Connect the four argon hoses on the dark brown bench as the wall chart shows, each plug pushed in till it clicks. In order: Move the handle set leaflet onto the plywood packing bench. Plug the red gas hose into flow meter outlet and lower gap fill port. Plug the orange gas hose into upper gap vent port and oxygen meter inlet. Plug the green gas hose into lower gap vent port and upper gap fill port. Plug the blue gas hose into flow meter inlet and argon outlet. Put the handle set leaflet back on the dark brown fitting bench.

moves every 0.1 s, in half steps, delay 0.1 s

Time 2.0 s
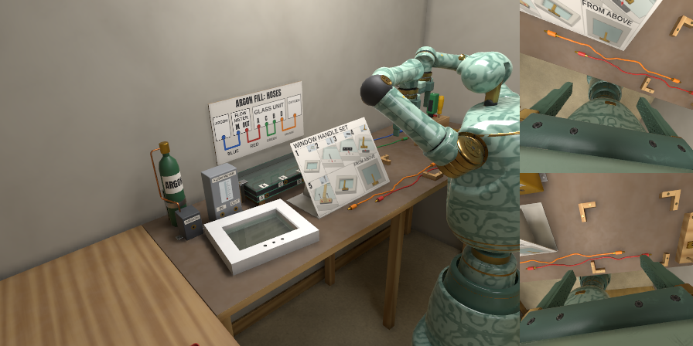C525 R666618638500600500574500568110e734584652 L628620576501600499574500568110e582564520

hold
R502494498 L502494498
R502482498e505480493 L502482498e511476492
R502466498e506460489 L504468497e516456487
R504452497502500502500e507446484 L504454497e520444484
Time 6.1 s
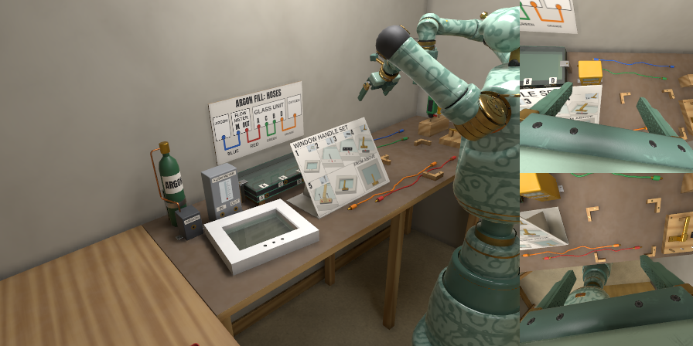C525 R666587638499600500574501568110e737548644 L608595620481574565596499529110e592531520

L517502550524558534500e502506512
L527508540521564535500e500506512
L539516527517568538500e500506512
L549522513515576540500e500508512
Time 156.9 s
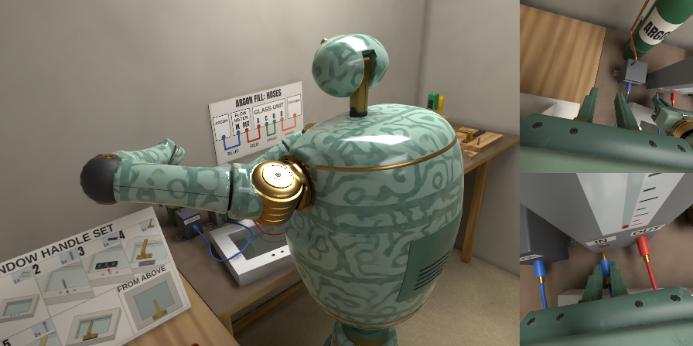C525 R454673533471587540581500559014e536598521 L416632495471587541581499558030e424566403

R503498504
R503496508
R502494510
R499496508
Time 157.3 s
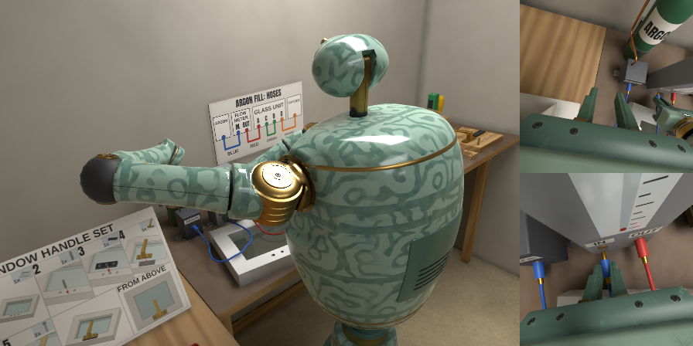C525 R455673534471587540581500559014e537597522 L416632495471587541581499558030e424566403

R497498509
R495498507
R493498507
R493498507
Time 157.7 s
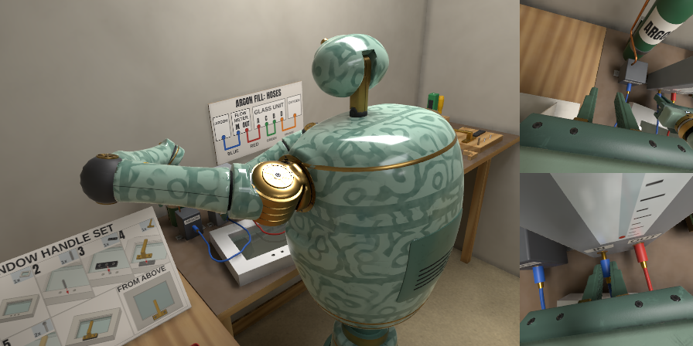C525 R454672535471587540581500559014e537597522 L416632495471587541581499558030e424566403

R496500509
R494500511
R492500514
R491500516
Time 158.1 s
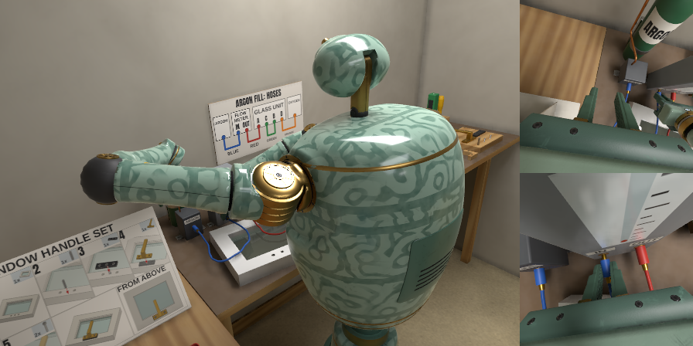C525 R453672536471587540581500559014e536598521 L417632495471587541581499558030e424566403

R502500500
hold
hold
hold
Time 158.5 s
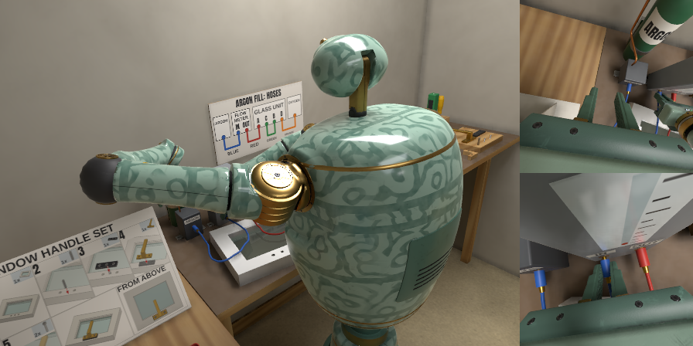C525 R453672537470586541581500559014e536598521 L416633495471587541581499558030e424566403

hold
hold
R499500504
R494500511
R491498516
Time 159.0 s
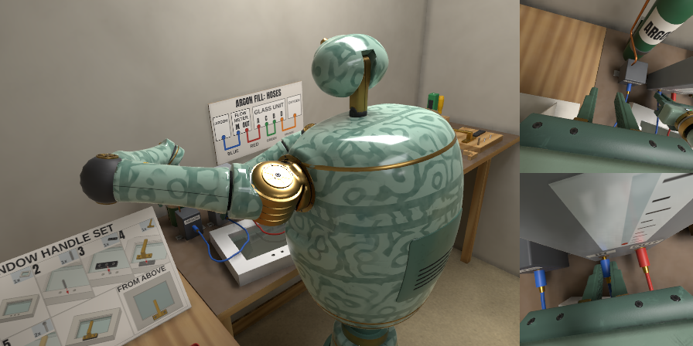C525 R453672537471587540581500559014e536598521 L416632495471587541581499558030e424566403

R486498523
R485500527
R483500528
R483498528
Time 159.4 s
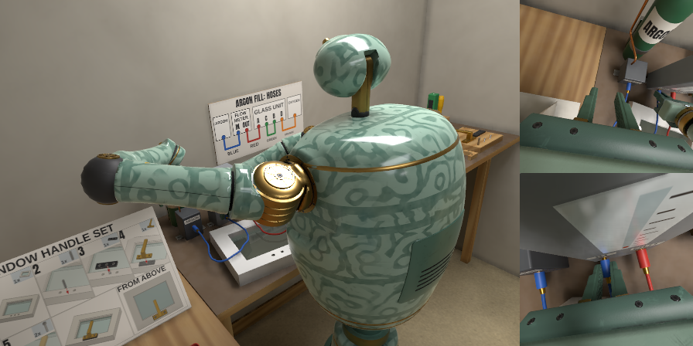C525 R452672537473588539581500558014e535599518 L417632494471587541581499558030e424566403

hold
hold
hold
hold
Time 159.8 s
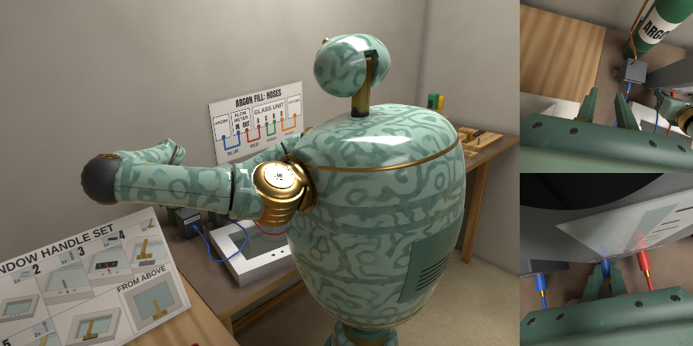C525 R452672538473588538581500558014e534599517 L417632495471587541581499558030e424566403

hold
R487498521
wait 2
R494498511
R497498507
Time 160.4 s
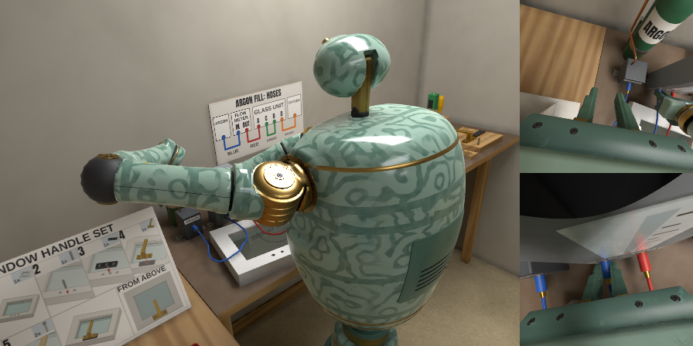C525 R452672538473588539581500558014e534600517 L417632495471587541581499558030e424566403

R499498504
R499498504503500504516
hold
hold
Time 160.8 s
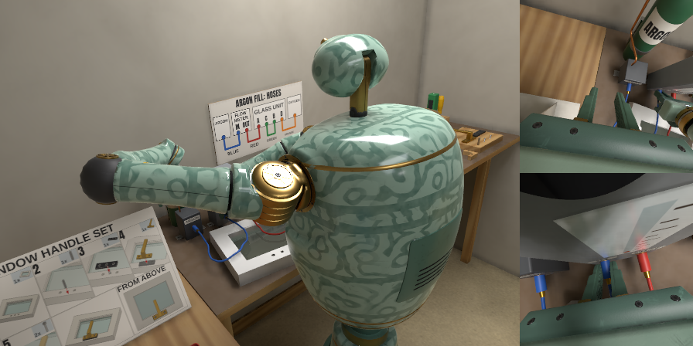C525 R452672538471587540581500559022e535599519 L416632495471587541581499559030e424566403

hold
R502496498 L497496494500498500504
R503482495 L468478471496488501500
R505466493 L439460446490476502500
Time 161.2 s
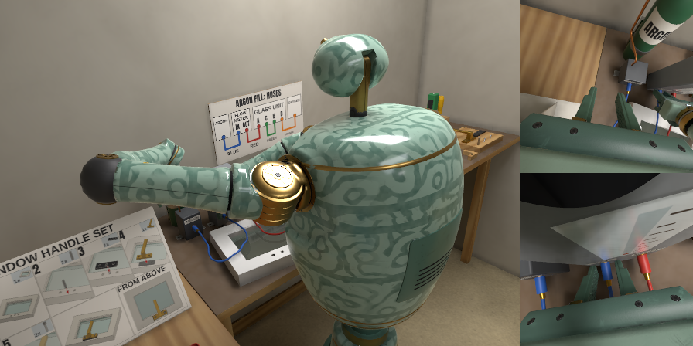C525 R451672539471587540581500559030e535599519 L416632495471587540581499559034e424566403

R506456491 L422450431488468502500
R508458488 L422450429488466502500
R510462490 L422452431486466502500
R513466492498500498477 L427454432486466502500e505494481
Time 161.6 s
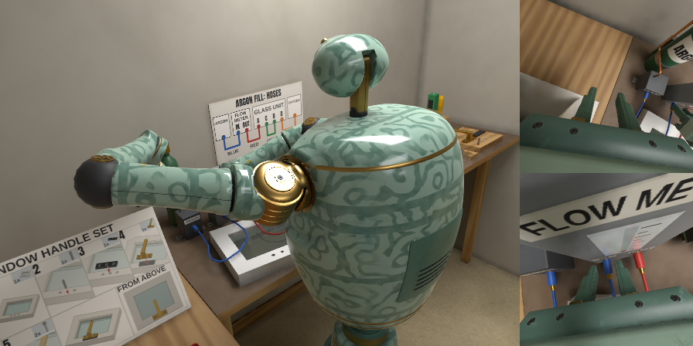C525 R453665537470586541581500559030e536592523 L402623482463589528568505573034e425564396

R521474490495502497500 L438462440486466502500
R530484488495504497500 L450474446486464502500
R538494485493504495500 L462484456486464502500
R544502486493504495500 L471492463484462503500
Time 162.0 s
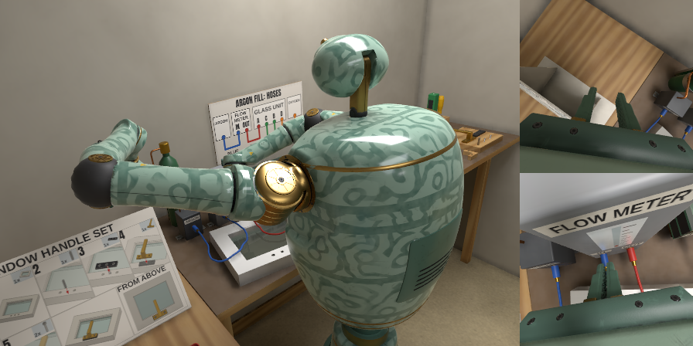C525 R457659534472588539582500558004e539587527 L389616470458590510548513587034e426562394

R546506484491504496500 L476496466484462503500
R546506484491504494500 L478498465486464502500
R546504484491506494500 L478496465486464502500
R545504482491506494500 L478496465486464502500e497498531
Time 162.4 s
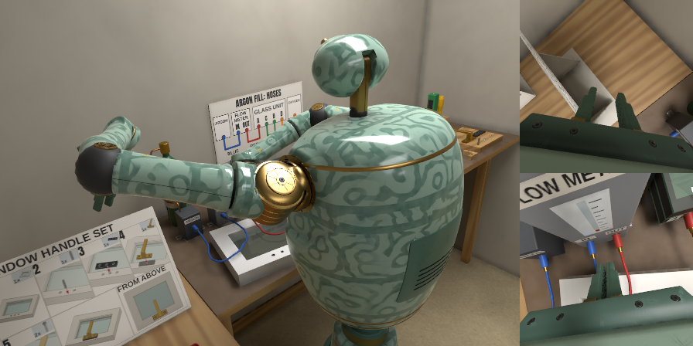C525 R466660531476591534583501555004e544585532 L383615462457589489524523594034e426558399

R548506483491506496500 L480496467486464502500e497502531
R548506485491504496500 L479496465486464502500
R548506483491504494500 L479496465484464503500
R546504484491506494500 L480494467484462503500
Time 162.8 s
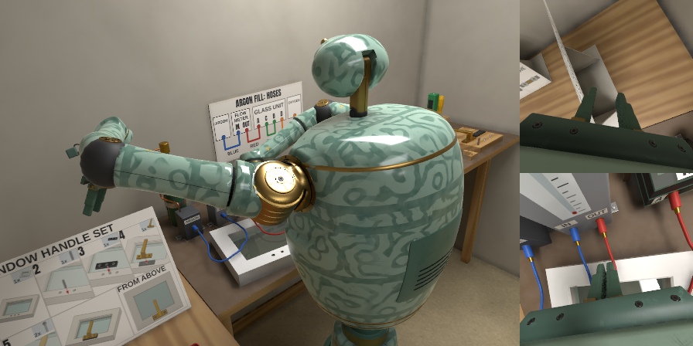C525 R476662528480594530585501552004e549583537 L378614455461587469498533595034e426558405

R546504484491506494500e524504518 L482496467486462502500
R546504484491504494500 L482496467486464502500
R545506482491504494500 L482496467486464502500
R545506482491506496500 L482494467486464502500
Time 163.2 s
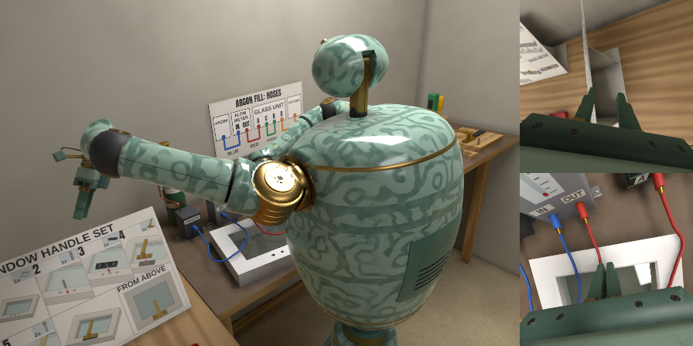C525 R485663525486596524587501549004e554583541 L374614448470582451473542587034e426557413

R548506483491506496500 L482494467486466502500e500518543
R544504484493504495500 L483494471486468502500e500526545
R528502489495502495500 L491498481492478503500
L497498492496492503500
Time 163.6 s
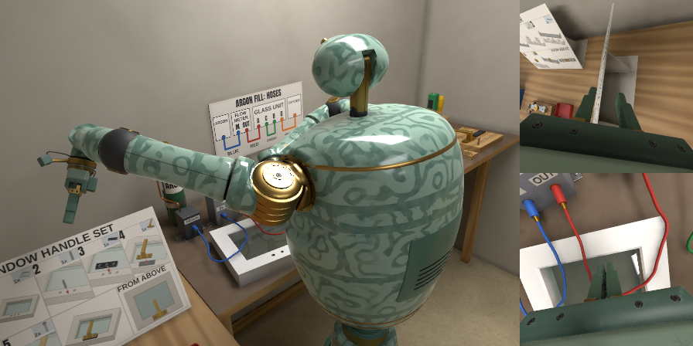C525 R495664521489598519589501546004e559584544 L370613442484576437452549573034e427560423

R502498500
hold
R500504500
R500526502
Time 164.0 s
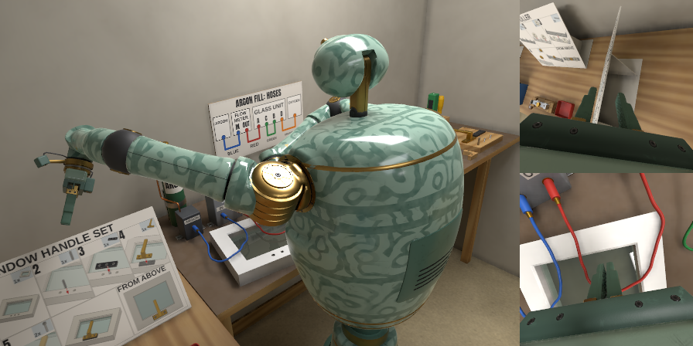C525 R496664521491598518589500545004e559584544 L370613441485575435449550570034e427561424

R498550502498502498500
R497554507496502499500
R494542513498500498500
R490524522
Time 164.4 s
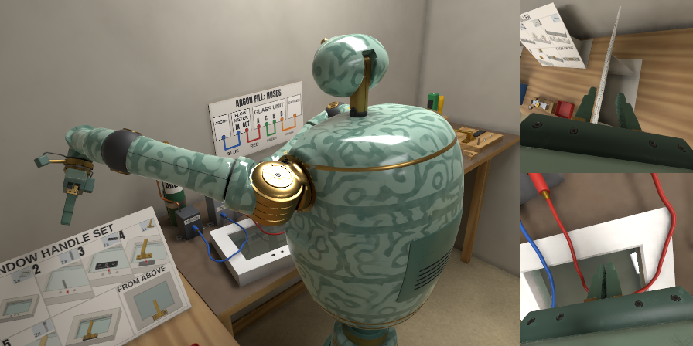C525 R495672522492598516590500544004e558589543 L369613441485575435449550570034e427561424

R487508527500500500500
R485500529
R482498538
R487500529
